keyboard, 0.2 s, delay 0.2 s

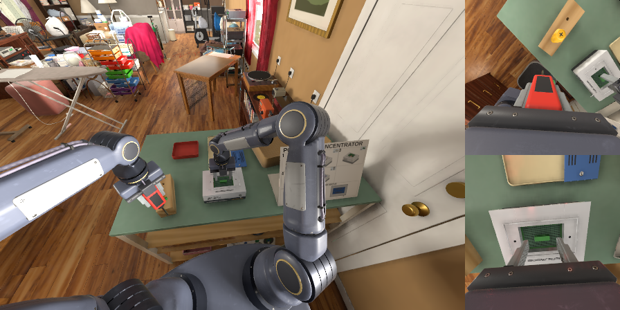R -42 628 430, 0 100 0, 99 0 13, 57. L -250 461 237, 0 100 0, 66 0 75, 42. Base. Camera 737, 0 74 68, 100 0 0

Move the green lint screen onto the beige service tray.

L> x13
